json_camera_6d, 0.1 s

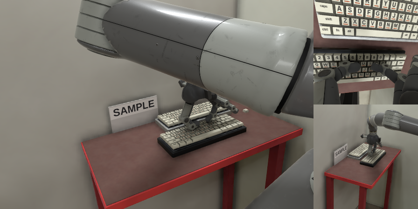R 165 68 860, 21 88 43, 87 -37 32, 27, tips 0 -26 156, 30 125 157, 0 24 160, -30 125 157. Camera 443, -8 -92 -38
{"arm": {"position": [0.165, 0.068, 0.860], "rotation": [-0.443, -0.312, 0.841, 0.872, -0.367, 0.323], "gripper": 0.027, "thumb": [0.000, -0.026, 0.156], "index": [0.030, 0.125, 0.157], "middle": [0.000, 0.024, 0.160], "ring": [-0.030, 0.125, 0.157]}}

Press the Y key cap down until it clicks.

{"arm": {"position": [0.167, 0.087, 0.866], "rotation": [-0.442, -0.305, 0.843, 0.866, -0.390, 0.313], "gripper": 0.029, "thumb": [0.000, -0.027, 0.158], "index": [0.030, 0.125, 0.157], "middle": [0.000, 0.025, 0.160], "ring": [-0.030, 0.125, 0.157]}}
